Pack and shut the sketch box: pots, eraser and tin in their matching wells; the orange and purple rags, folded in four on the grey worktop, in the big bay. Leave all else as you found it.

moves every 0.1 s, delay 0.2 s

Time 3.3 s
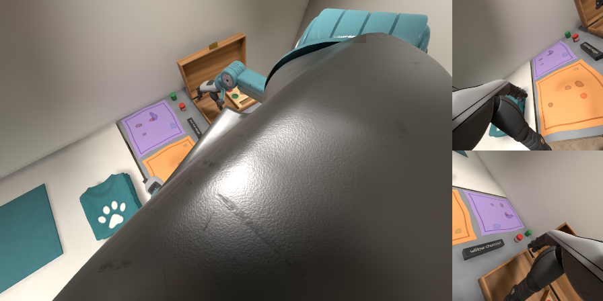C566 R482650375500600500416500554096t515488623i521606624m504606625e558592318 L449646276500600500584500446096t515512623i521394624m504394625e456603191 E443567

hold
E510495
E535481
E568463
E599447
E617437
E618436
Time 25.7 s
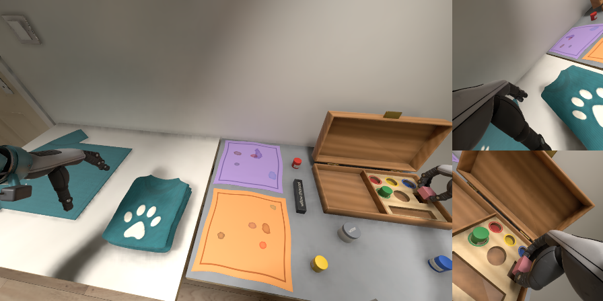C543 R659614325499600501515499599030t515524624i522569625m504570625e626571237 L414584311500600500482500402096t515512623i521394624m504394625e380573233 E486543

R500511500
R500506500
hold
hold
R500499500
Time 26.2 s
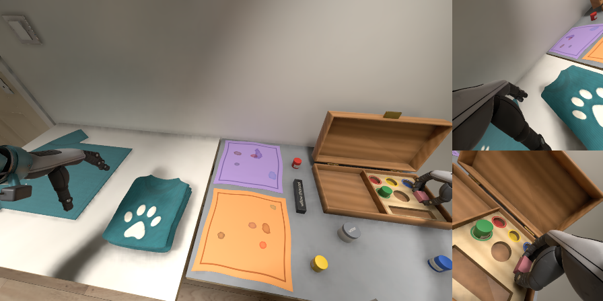C543 R660618325499600501515499599030t516524624i521569625m504570625e625573238 L414584311500600500482500402096t515512623i521394624m504394625e381573233 E486543

R500494500
R500484500
R500478500
R500480500
R500487500
R500494500
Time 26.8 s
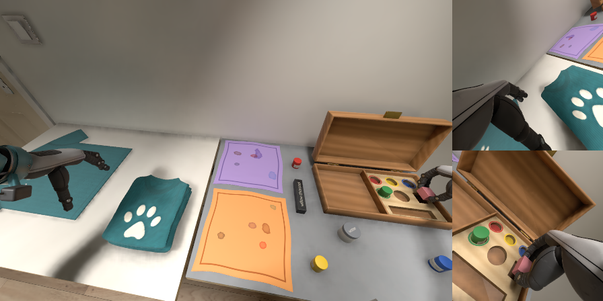C543 R660611325499600501515499599030t516524624i521569625m504570625e626570237 L414584311500600500482500402096t515512623i521394624m504394625e380573233 E486543

hold
hold
hold
R500507500499500500500
R501514500
R501517500
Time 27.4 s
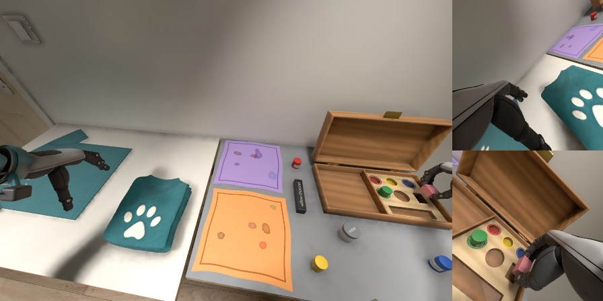C543 R659610325499600500515500599030t516524624i521569625m504570625e626570237 L414584311500600500482500402096t515512623i521394624m504394625e380573233 E486543

R500517500
R500515500
R500512500
hold
hold
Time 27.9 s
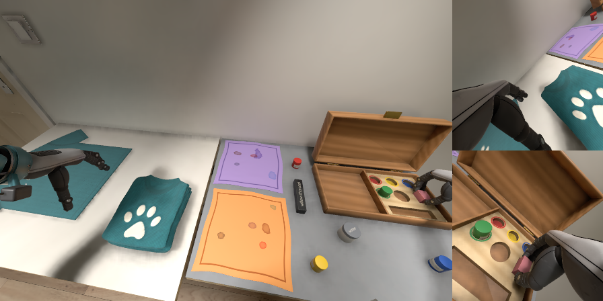C543 R660618325499600500515500599030t516524624i521569625m504569625e625573238 L414584311500600500482500402096t515512623i521394624m504394625e380573233 E486543

R500503500
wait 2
R500499499
R500493499
R500484499
R500478500
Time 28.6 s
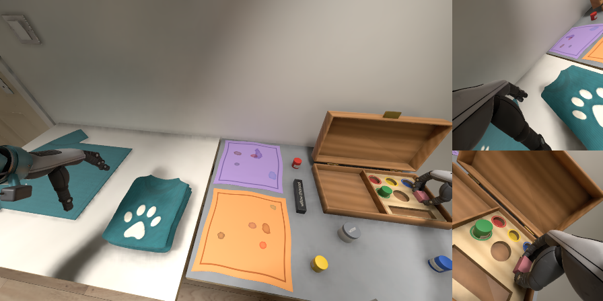C543 R660617325499600500515500599030t516524624i521569625m504570625e625572238 L414584311500600500482500402096t515512623i521394624m504394625e380573233 E486543

R500480500
R500487500
R500494500
hold
hold
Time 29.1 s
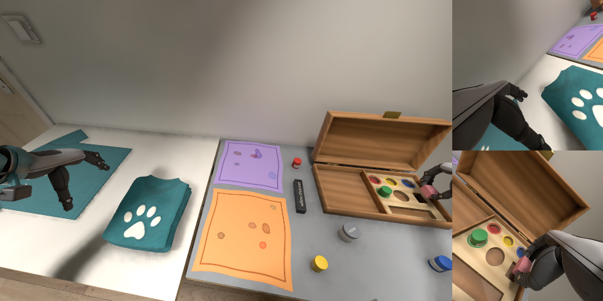C543 R660609325499600500515500599030t516524624i521569625m504570625e627570238 L414584311500600500482500402096t515512623i521394624m504394625e380573233 E486543

hold
R500507500500498500500
R499514501
R499518501
R499517500500499500500
R500515500
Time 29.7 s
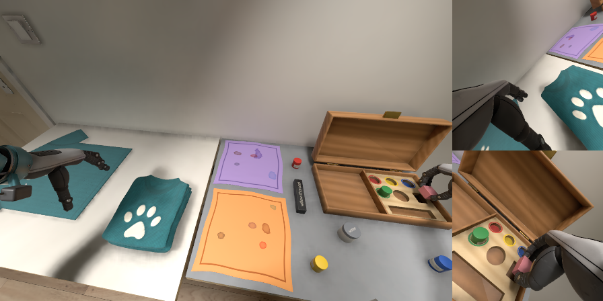C543 R659613325499600500513500599030t516524624i521569625m504570625e626571238 L414584311500600500482500402096t515512623i521394624m504394625e380573233 E486543

R500511500t501515497m500494498
R500506500
hold
hold
R500498499
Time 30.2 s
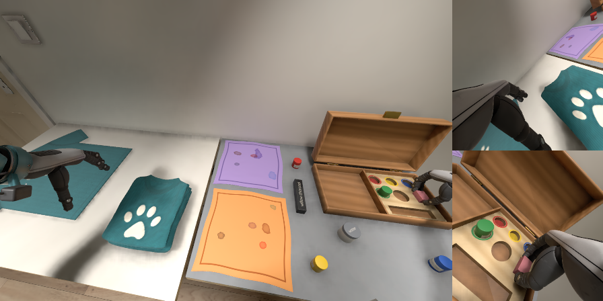C543 R659618325499600500513500599030t516524624i521569625m504569625e625573239 L414584311500600500482500402096t515512623i521394624m504394625e381573233 E486543

R500493499
R500484500
R500478500
R500480500
R500487500
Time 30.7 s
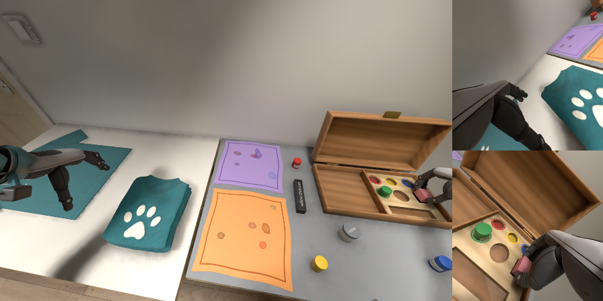C543 R659612325499600500513500599030t516524624i521569625m504569625e626571238 L414584311500600500482500402096t515512623i521394624m504394625e380573233 E486543

R500494500
hold
hold
hold
R500506501
R500512501500501500500e500500499
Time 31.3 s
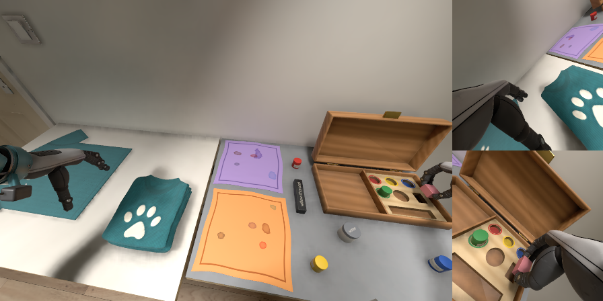C543 R659609325499600500513500599030t516524624i521569625m504569625e627570238 L414584311500600500482500402096t515512623i521394624m504394625e380573233 E486543

R500516501
R500517500
R500515500
R500511500t500515496i500491498m501495498
R500506500
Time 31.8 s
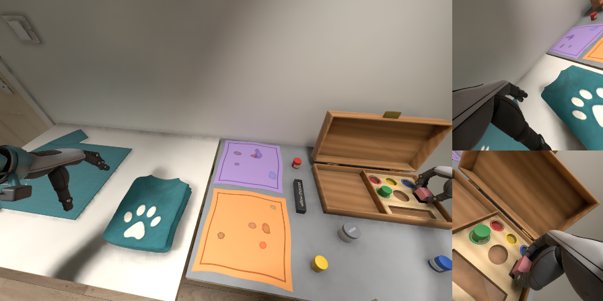C543 R659616325499600500514500599030t516524624i521569625m504569625e626571238 L414584311500600500482500402096t515512623i521394624m504394625e380573233 E486543

hold
hold
R500500500t500511498i499493499m500496499
Rt500504500i500498500m500498500
Rt500499500i500501500m500501500
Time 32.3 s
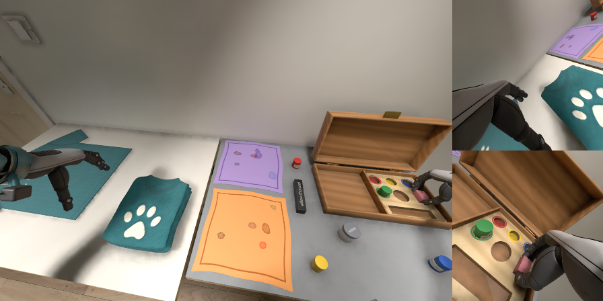C543 R659618325499600500514500599030t515524624i521569625m505570625e626572238 L414584311500600500482500402096t515512623i521394624m504394625e380573233 E486543

Rt500499500m500501500
Rt500499500i500502500m500502500
Rt500498500i500502500m500502500
Rt500494500i500506500m500506500
Rt500490500i500510500m500508500
